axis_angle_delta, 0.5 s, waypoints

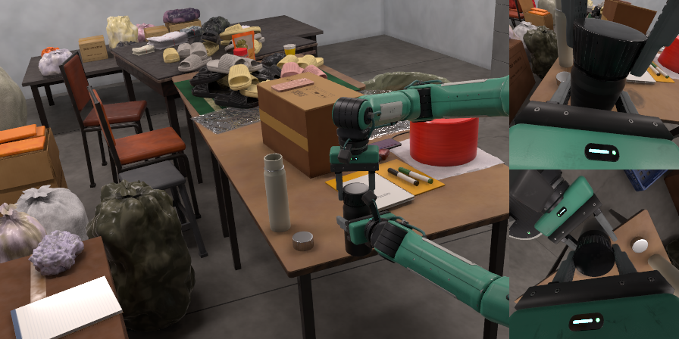R 480 -424 220, -1 0 -100, 89 -47 -1, 62. L 479 -442 147, 0 -98 -22, -100 0 1, 66. Camera 986 672 870, -21 -88 -42, -95 28 -11

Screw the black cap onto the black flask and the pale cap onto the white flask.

right position: 0.1 -0.2 0.0; rotation: 0.00 -0.01 -1.00 52.3; gripper: 5.3
left position: -0.1 -0.1 -0.1; rotation: -0.58 -0.81 -0.03 0.5; gripper: 5.6
